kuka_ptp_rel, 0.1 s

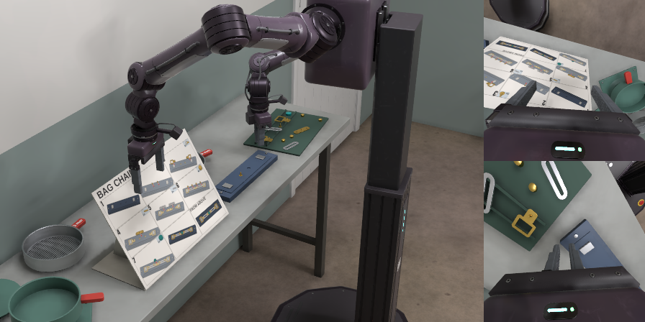R joints 22 41 -51 86 -67 -43 65, 386 -220 61, 0 0 -100, -69 72 0, 18. L joints -44 119 12 97 -52 17 117, 434 463 288, 0 0 -100, 0 100 0, 110. Torso joints 915. Base. Camera -409 1855 1259, 33 -80 -50, -93 -38 -2

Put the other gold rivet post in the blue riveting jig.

R: PTP_REL {A1 -1.10, A2 1.91, A3 1.68, A4 -0.46, A5 0.59, A6 1.56, A7 1.71}
